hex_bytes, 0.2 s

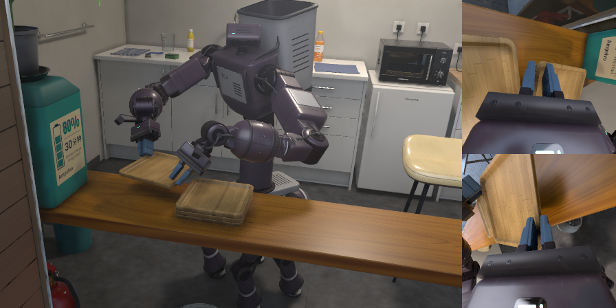R -266 579 1403, 12 70 -71, -78 51 36, 10. L -139 573 1196, -61 71 -36, -79 -49 37, 16. Camera 1574, 1 38 93, 100 -4 0

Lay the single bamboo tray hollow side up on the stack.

75D68689C86C7A4785FFF8036286C385A86777AFF8
